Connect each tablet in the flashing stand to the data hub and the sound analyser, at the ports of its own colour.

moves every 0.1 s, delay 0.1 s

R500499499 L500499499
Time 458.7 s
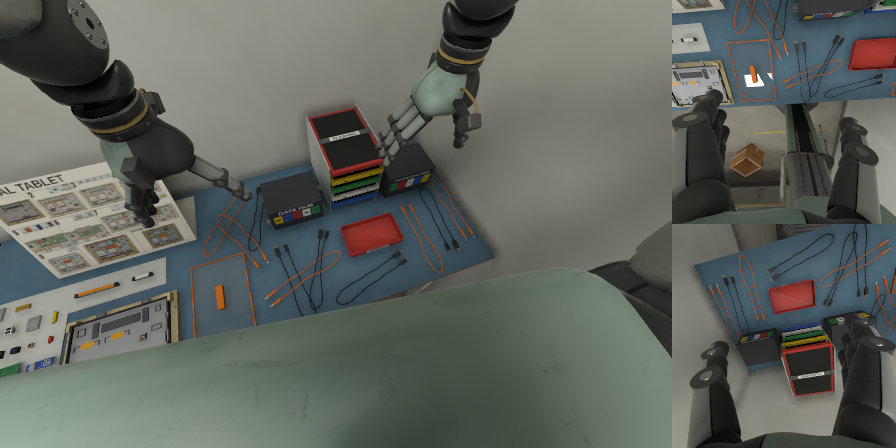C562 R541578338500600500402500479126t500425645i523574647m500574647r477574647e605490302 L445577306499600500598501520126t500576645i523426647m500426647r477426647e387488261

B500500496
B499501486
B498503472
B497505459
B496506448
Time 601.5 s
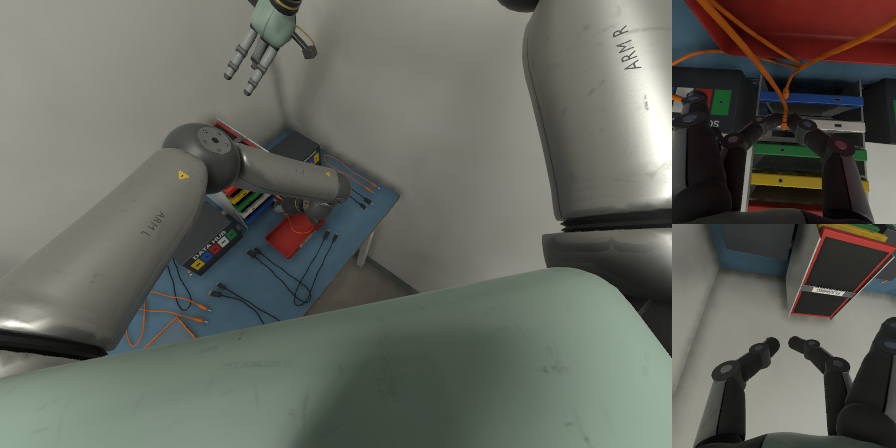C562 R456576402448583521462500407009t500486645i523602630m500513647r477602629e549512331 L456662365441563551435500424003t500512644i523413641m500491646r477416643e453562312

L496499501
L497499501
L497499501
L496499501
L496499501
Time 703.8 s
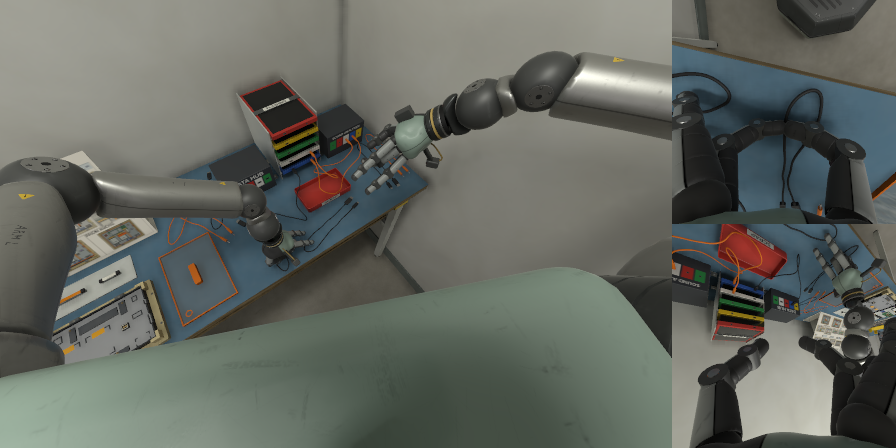C562 R521601357430568521471500404033t500473644i523602629m500525646r477600632e632538298 L459682323504600504426506432000t500509630i523408638m500495631r477408637e400566300

L500474499i500505503r500506504
L499467499i500505503r500507504e494479501
L499462499500501500500i500502501r500503502e493474501
L500459500501504500500i500502501e495472501
L500457500501506501500i500502501r500501500
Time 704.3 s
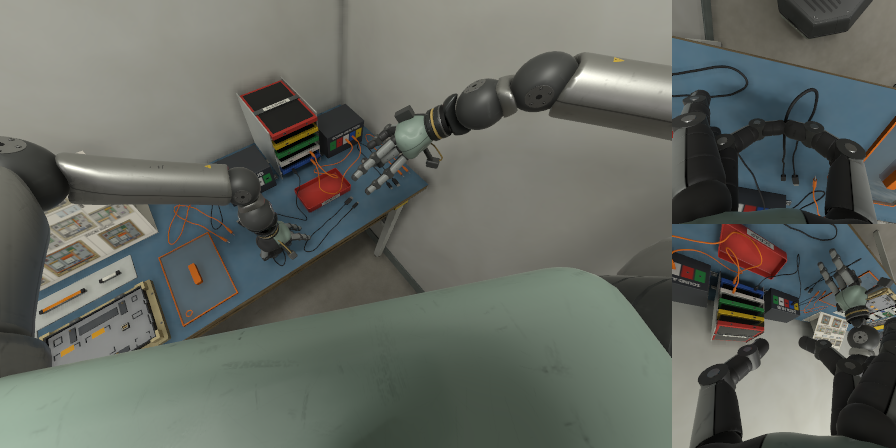C562 R521601357430568521471500404033t500473644i523602629m500525646r477600632e632538298 L459667323504600504426506433000t500509630i523415642m500495631r477417643e397556300

L499455500502510502500r500500499
L499452501503513502500i500502501
L499451502503515502500i500502501r500503501
L499451502503516503500r500505502e500464497
L499450502503517503500e500463495
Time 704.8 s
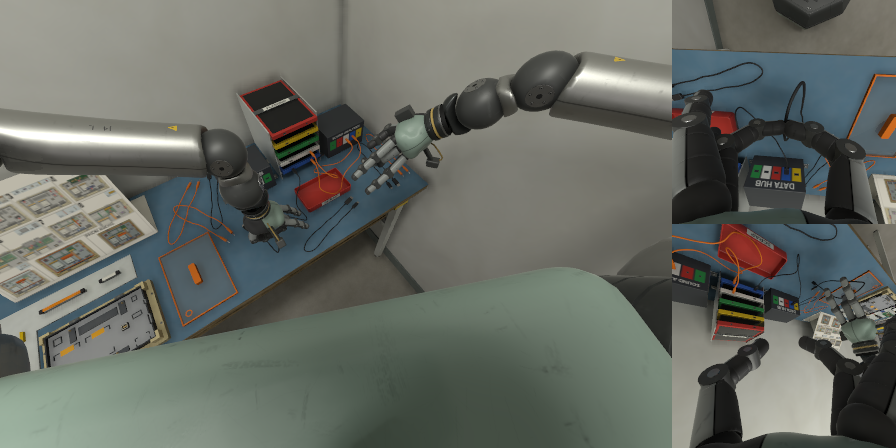C562 R521601357430568521471500404033t500473644i523602629m500525646r477600632e632538298 L459642324502600508414506449000t500509630i523417643m500495631r477417643e394539299

L500451501503516503500i500501500e499466493
L499450501503516503500e502459490
L499452504503516504500i500502500e506455489
L500457513502514504500i500503501e508465492
L500464523502512503500e511470494
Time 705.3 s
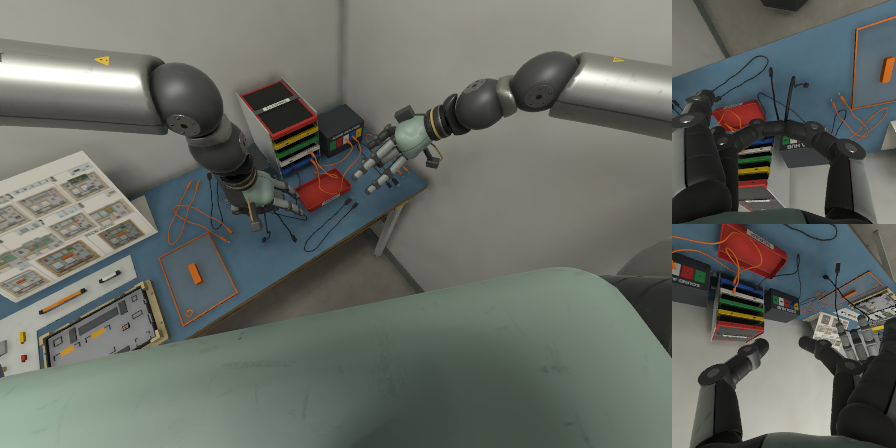C562 R521601357430568521471500404033t500473644i523602629m500525646r477600632e632538299 L459615326499599514402503479000t500509630i523419644m500495631r477422645e395517294

R499500499499501500500 L500478534501507501500e515477499
R498502499496503501500 L500491539e517490506
R494506499487511505500 L499498535500500500500
R491511499478519508500 L499500526
R489515498472524510500 L499500513
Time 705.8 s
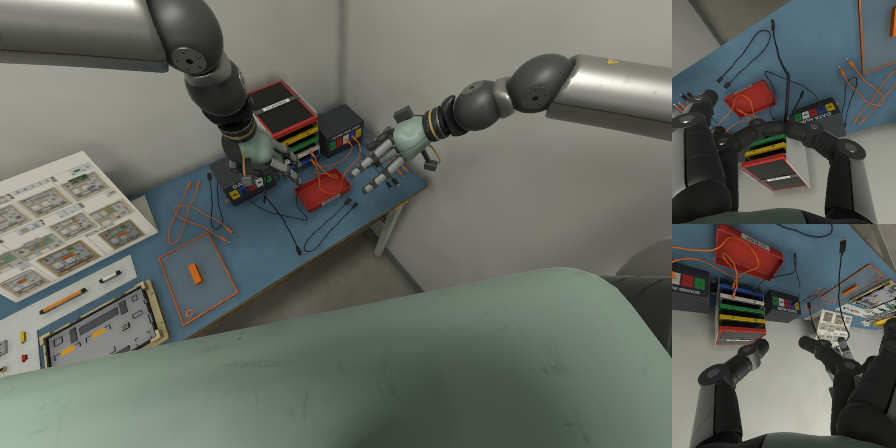C562 R520603357429567520464490407033t500473644i523602629m500525646r477600632e631538300 L459605344499599515400500490000t500509630i523422645m500495631r477422645e402508295

R487516496468527511500 L498499502501500500500
R487516496466528511500
R487516497466528511500 L499498498501500500500
R487518497465528510500e491507513
R488518498465527510500e490507512
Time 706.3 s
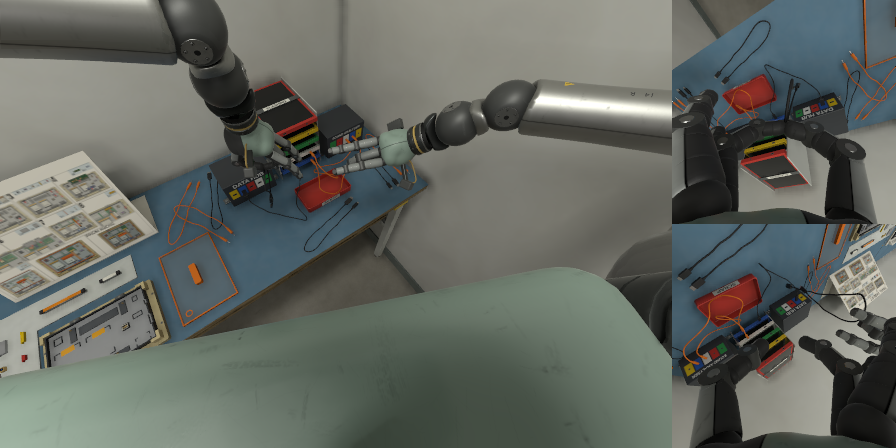C562 R513612357426565516435437457033t500473644i523602629m500525646r477600632e628543305 L459605348499599516400500490000t500509630i523422645m500495631r477422645e403509296

R487517499464527510500
R487517498464527509500
R487517497464526508500
R488517497464526508500
R488516497464526508500e490511510
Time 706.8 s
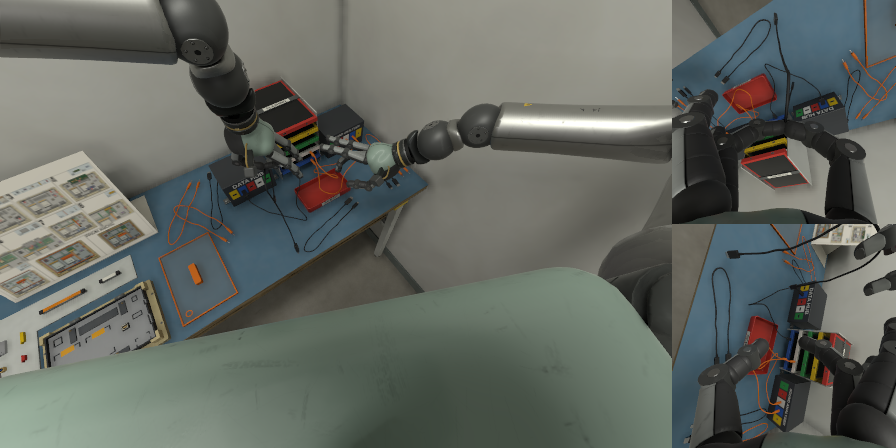C562 R507622356422562511446426540033t500473644i523602629m500525646r477600632e623548310 L459605348498599516400500490000t500509630i523422645m500495631r477422645e403509296

R488516498464526508500
R487517498464525507500
R485519498463524506500
R480520499468521505500
R474522499473518504500
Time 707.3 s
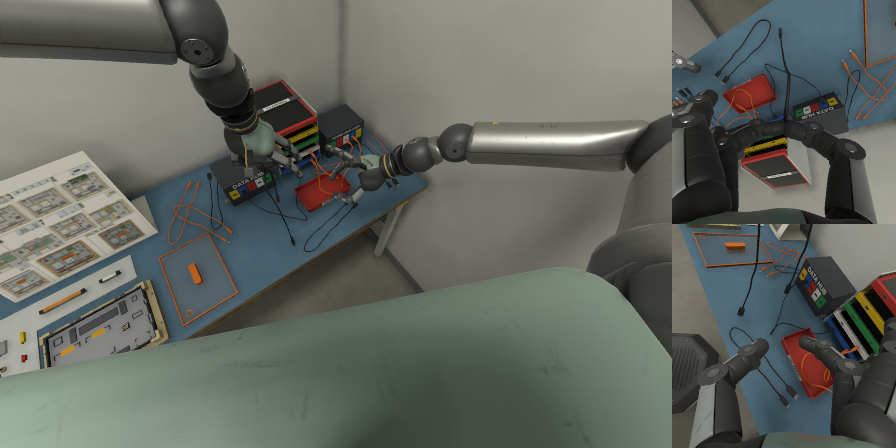C562 R500632355419559507487472595033t500473644i523602629m500525646r477600632e618557315 L459605348498599516400500490000t500509630i523422645m500495631r477422645e403509296

R470522500484511502500e474518517
R467522500492505501500e470518518
R468520501e470517516
R472517501500501500500e473515513
R479513500e479511509
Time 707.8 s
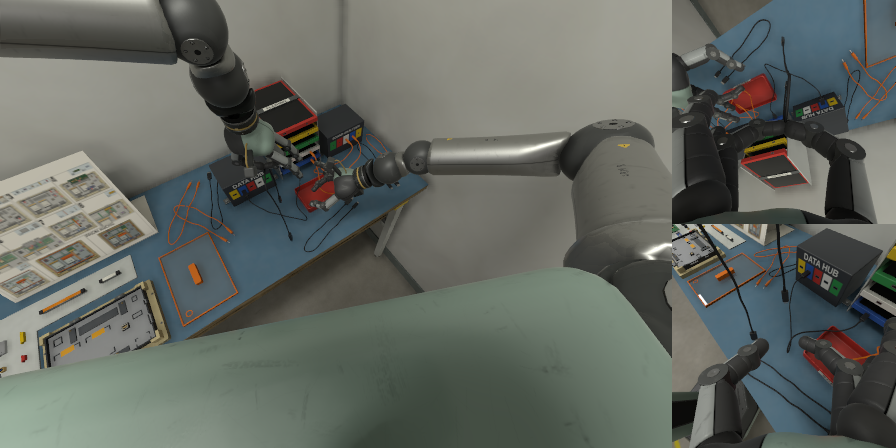C562 R484644356418557505506500600033t500473644i523602629m500525646r477600632e604567323 L459605348499599516400500490000t500509630i523422645m500495631r477422645e403509295

R487508500
R494503499
L500500498
R500499499
hold
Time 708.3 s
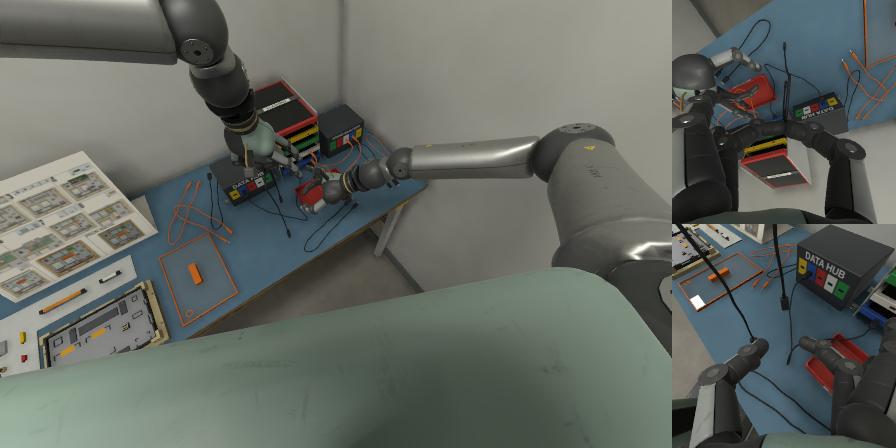C562 R477648356418557505506500600033t500473644i523602629m500525646r477600632e598570325 L459605347499599516400500490000t500509630i523422645m500495631r477422645e403509296

hold
hold
hold
hold
hold
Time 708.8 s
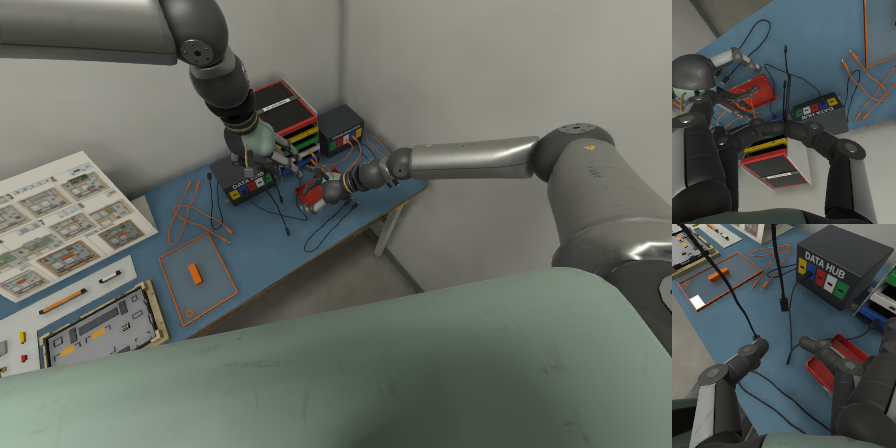C562 R477648356418557505507500600033t500473644i523602629m500525646r477600632e598570325 L459605347499599516400500490000t500509630i523422645m500495631r477422645e403509295

hold
hold
hold
hold
hold
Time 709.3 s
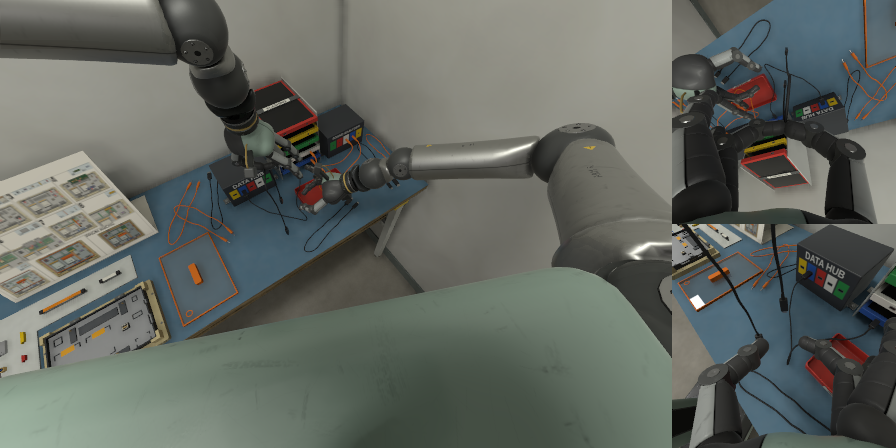C562 R477648356418557505507500600033t500473644i523602629m500525646r477600632e598570325 L459605347499599516400500490000t500509630i523422645m500495631r477422645e403509295

hold
hold
hold
hold
hold
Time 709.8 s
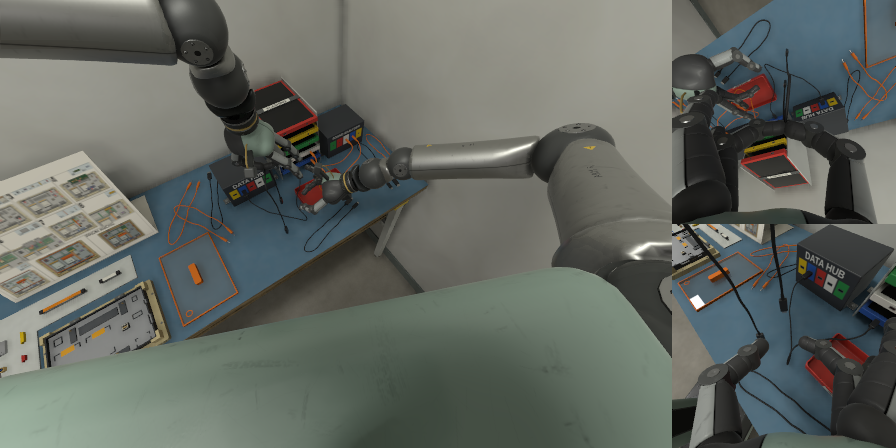C562 R477648356418557505507500600033t500473644i523602629m500525646r477600632e598570325 L459605347499599516400500490000t500509630i523422645m500495631r477422645e403509295

hold
hold
hold
hold
hold
hold
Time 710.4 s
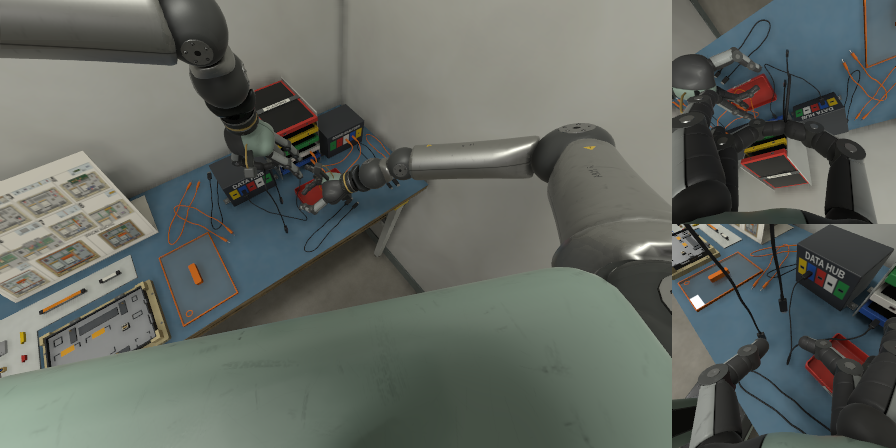C562 R477648356418557505507500600033t500473644i523602629m500525646r477600632e598570325 L459605347499599516400500490000t500509630i523422645m500495631r477422645e403509295

hold
hold
hold
hold
hold
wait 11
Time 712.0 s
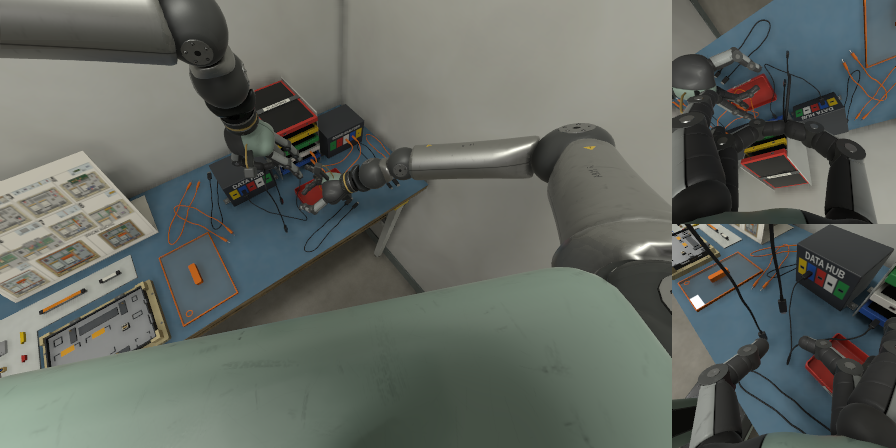C562 R477648356418557505507500600033t500473644i523602629m500525646r477600632e598570325 L459605347499599516400500490000t500509630i523422645m500495631r477422645e403509295

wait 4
R493501500500498500500
R485504501500496500500
R478504502500496500500
R475503502500497500500
R474501500
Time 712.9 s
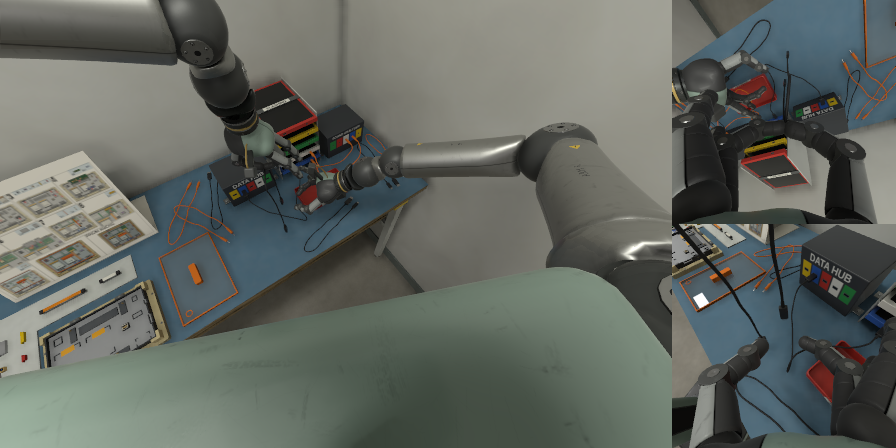C562 R472650357418557502502500600033t500473644i523602629m500525646r477600632e592572327 L459605347498599516400500490000t500509630i523422645m500495631r477422645e403509296

R476499499e477502508
R481499499501500500500
R485498499
R492499499
hold
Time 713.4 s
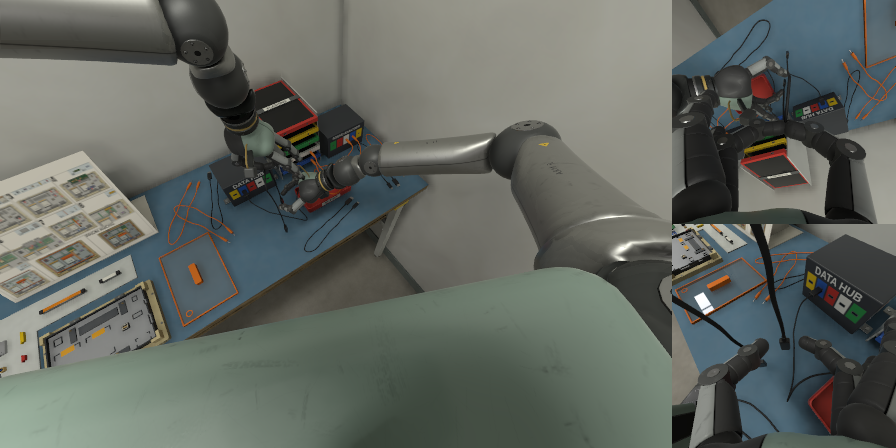C562 R460650357418557501501500600033t500473644i523602629m500525646r477600632e582573330 L459605347499599516400500490000t500509630i523422645m500495631r477422645e403509295

hold
hold
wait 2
R501499499
hold
hold
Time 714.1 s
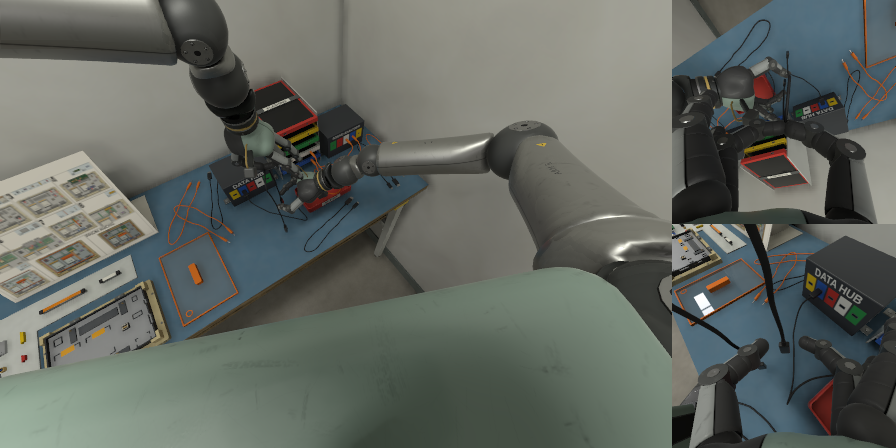C562 R460650357418557501501500600033t500473644i523602629m500525646r477600632e582574330 L459605347499599516400500490000t500509630i523422645m500495631r477422645e403509295

hold
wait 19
R500500499r500503497
R500502499t500503500m500496500
R499503499m500494499
R499502499t500516495i500498502m500475490r500501499
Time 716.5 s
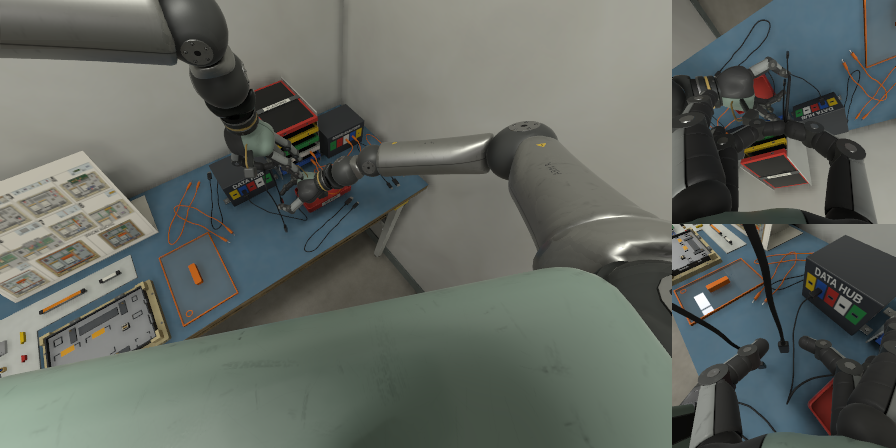C562 R460651357418557501501500600033t500474644i523602629m500524646r477599632e582574330 L459605347499599516400500490000t500509630i523422645m500495631r477422645e403509295

Rt500501500i500501500m500499500r500504497
Rt500503500i500500501m500496500r500503497
Rt500496502i500501499m500508504r500504496
Rt500513496i500497502m500481492r500500499
Rt500528486i500496504m500461475r500494505
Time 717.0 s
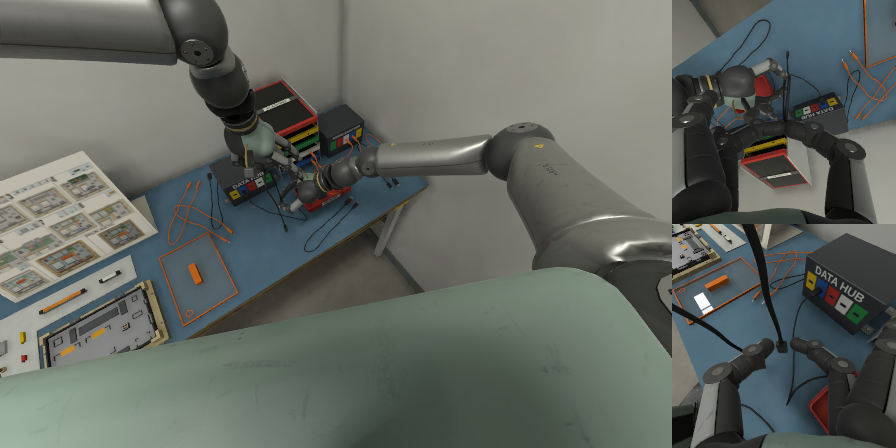C562 R459652357418557501501500600018t500479644i523602629m500515645r477601630e581574330 L459605347499599516400500490000t500509630i523422645m500495631r477422645e403509295

Rt500499501i500503498m500502502r500501499
Rt500506498i500504497m500492498r500501500
Rt500521490i500500499m500472483r500498502
Rt500534479i500495504m500455461r500494505
Rt500534478i500494505m500455460
